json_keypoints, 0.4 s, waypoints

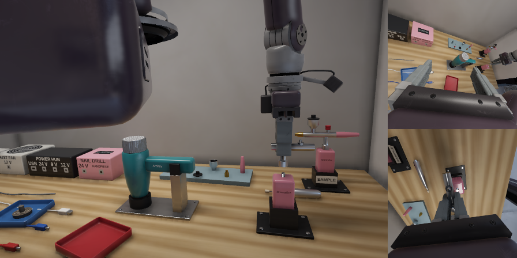R 235 -479 1029, 0 0 -100, -92 39 0, 14. L 327 93 1212, 49 -65 -58, -56 -75 35, 94. Base. Camera -228 -229 1177, 97 -13 -19, -14 -99 -6
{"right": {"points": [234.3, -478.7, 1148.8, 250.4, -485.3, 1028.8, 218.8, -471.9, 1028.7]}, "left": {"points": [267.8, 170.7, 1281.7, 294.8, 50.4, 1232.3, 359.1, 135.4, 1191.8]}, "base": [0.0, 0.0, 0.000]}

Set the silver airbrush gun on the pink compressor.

{"right": {"points": [221.3, -472.9, 1137.0, 230.7, -476.7, 1017.0, 212.0, -468.8, 1017.0]}, "left": {"points": [267.1, 171.2, 1281.7, 294.2, 50.9, 1232.4, 358.5, 135.9, 1192.0]}}
